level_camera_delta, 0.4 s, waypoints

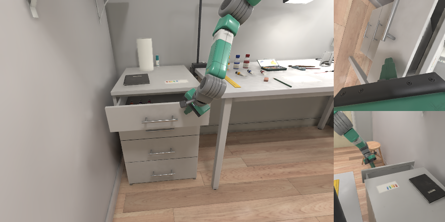R 84 354 688, -32 74 60, -59 -65 49, 0. Camera 419, -1 45 89, 100 3 0

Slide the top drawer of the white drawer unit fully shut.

R494500581501501500501
